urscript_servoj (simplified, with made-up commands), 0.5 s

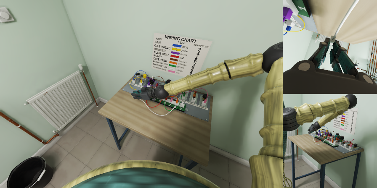R joints 110 32 47 117 -10 14 109, 719 67 106, 41 74 -53, -89 46 -3, 12. Torso joints 681. Base. Camera 133 3 684, 72 2 -69, 3 -100 0
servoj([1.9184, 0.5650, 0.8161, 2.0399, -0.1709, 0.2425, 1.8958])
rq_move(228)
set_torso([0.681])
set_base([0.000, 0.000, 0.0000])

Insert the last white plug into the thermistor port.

servoj([2.2564, 0.4846, 0.5276, 1.9454, -0.0960, -0.3089, 1.7185])
rq_move(238)
set_torso([0.683])
set_base([0.000, 0.000, 0.0005])
